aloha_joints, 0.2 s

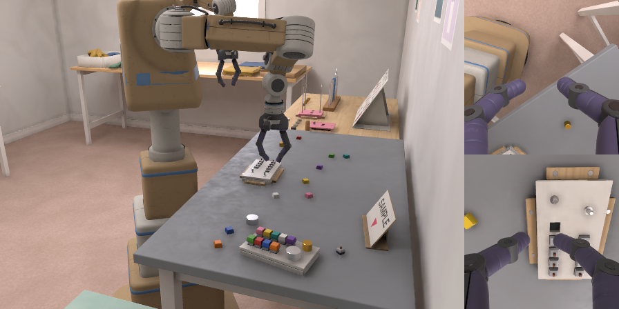R joints 89 26 -113 113 -69 -10 33, 315 -201 914, 0 0 -100, -79 61 0, 23, tips 0 -20 146, 0 20 147. L joints 124 50 -120 129 -74 14 5, 306 321 1062, 0 1 -100, 94 33 0, 32, tips 0 24 147, 0 -24 147. Torso joints 595. Base. Camera -131 -1377 1378, 24 91 -34, 97 -26 -1
[2.165, 0.876, -2.099, 2.257, -1.300, 0.242, 0.081, 0.25, 0.000, 0.024, 0.147, 0.000, -0.024, 0.147, 1.560, 0.457, -1.967, 1.976, -1.203, -0.172, 0.580, 0.18, 0.000, -0.020, 0.146, 0.000, 0.020, 0.147, 0.595, 0.000, 0.000, 0.000]

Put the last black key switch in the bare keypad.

[2.154, 0.875, -2.103, 2.256, -1.295, 0.230, 0.081, 0.25, 0.000, 0.024, 0.147, 0.000, -0.024, 0.147, 1.587, 0.634, -1.997, 2.026, -1.187, -0.175, 0.515, 0.18, 0.000, -0.020, 0.146, 0.000, 0.020, 0.147, 0.598, 0.000, 0.000, 0.000]
